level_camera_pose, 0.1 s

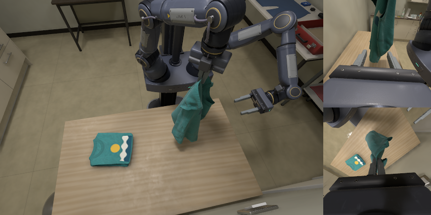R 146 417 376, 0 100 0, 87 0 -49, 2. L 380 633 400, -95 26 -18, -18 1 98, 60. Base. Camera 969, 1 85 53, 100 -1 0
R536604344500600500587500451002 L595658350405526482482501598060 B500500500

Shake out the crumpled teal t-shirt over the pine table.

R536604344500600500587500451000
